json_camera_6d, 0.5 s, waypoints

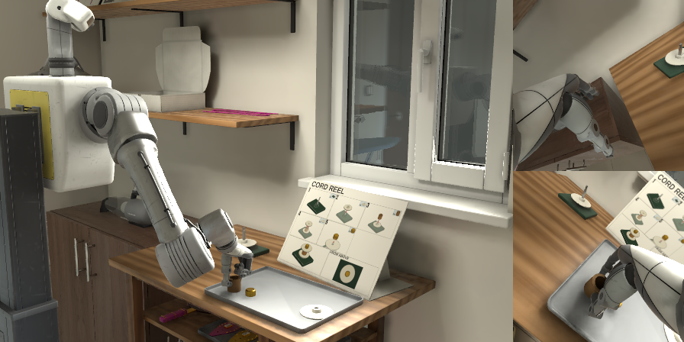R -63 327 1726, -3 98 21, 58 -16 80, 21, tips 15 23 122, 18 73 123, 7 47 72, -11 44 64. L -388 57 2137, 1 98 19, -61 16 -78, 104, tips 9 10 133, 25 -112 135, 6 -113 135, -11 -113 131. Base. Camera 673, -1 -98 -19
{"right": {"position": [-0.063, 0.327, 1.726], "rotation": [-0.814, -0.148, 0.562, 0.580, -0.157, 0.799], "gripper": 0.021, "thumb": [0.015, 0.023, 0.122], "index": [0.018, 0.073, 0.123], "middle": [0.007, 0.047, 0.072], "ring": [-0.011, 0.044, 0.064]}, "left": {"position": [-0.388, 0.057, 2.137], "rotation": [0.793, 0.114, -0.599, -0.609, 0.156, -0.778], "gripper": 0.104, "thumb": [0.009, 0.010, 0.133], "index": [0.025, -0.112, 0.135], "middle": [0.006, -0.113, 0.135], "ring": [-0.011, -0.113, 0.131]}, "base": [0.000, 0.000, 0.000]}

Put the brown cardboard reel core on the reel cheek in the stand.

{"right": {"position": [-0.063, 0.284, 1.727], "rotation": [-0.813, -0.156, 0.561, 0.581, -0.156, 0.799], "gripper": 0.006, "thumb": [0.015, 0.032, 0.121], "index": [0.019, 0.064, 0.120], "middle": [0.007, 0.048, 0.068], "ring": [-0.011, 0.045, 0.061]}, "left": {"position": [-0.389, 0.057, 2.137], "rotation": [0.794, 0.115, -0.597, -0.608, 0.146, -0.780], "gripper": 0.104, "thumb": [0.009, 0.010, 0.133], "index": [0.025, -0.112, 0.135], "middle": [0.006, -0.113, 0.135], "ring": [-0.011, -0.113, 0.131]}, "base": [0.000, 0.000, -0.001]}
